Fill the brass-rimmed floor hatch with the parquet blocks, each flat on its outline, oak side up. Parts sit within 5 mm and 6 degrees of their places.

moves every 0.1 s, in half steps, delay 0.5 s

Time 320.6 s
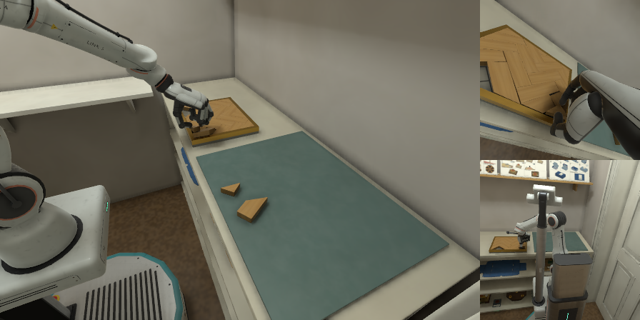C538 R455606443502600499597498525011t524543655i525587657m509564589r485561580l469559573e379495349

R501520492
R501526494
R502532494
R503524497
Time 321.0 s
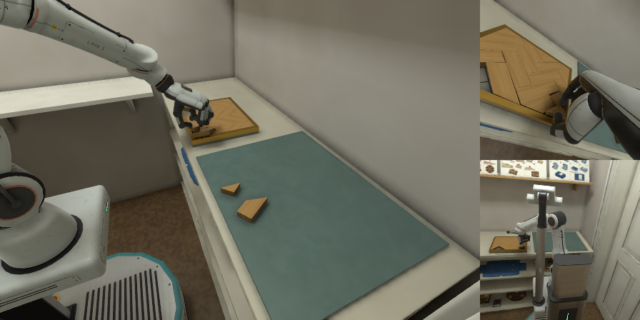C538 R455607443500600500597500523012t525542655i525587656m509564589r485561580l469559573e380495349

R501522498
R501524498
hold
R501522498
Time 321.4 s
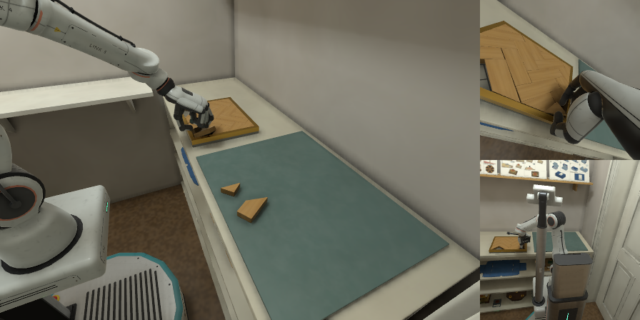C538 R455610442500600500597500523009t525544654i526584655m509564589r485561580l469559573e380496350

hold
hold
R501512498
R501504498
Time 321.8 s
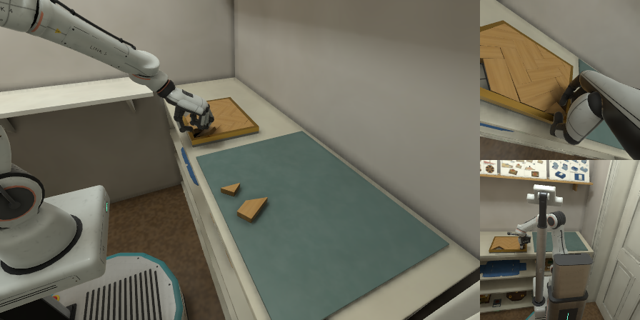C538 R455611442500600501597500523010t524543654i526584654m509564589r485561580l469559573e380496350

R500494500
R498482499
R501478498
R501482498t501510497i502490496r500500499l500500499
R501490498t501505499i501494498
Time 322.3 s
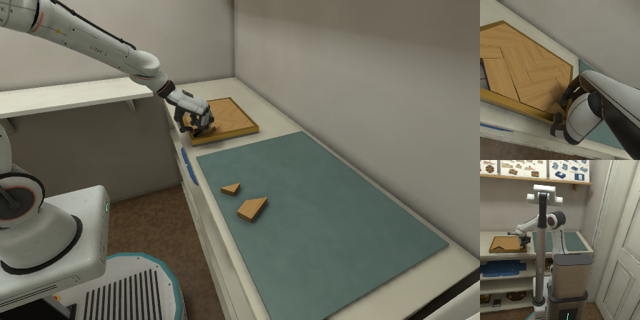C538 R455611442500600500597500523010t524543654i526583654m509564589r485561580l469559573e380496350

Rt500500501i500498500m500500499
Rt500499502i500500502r500501499
R499500497t500501501i500499501
Rt500502500i500500501
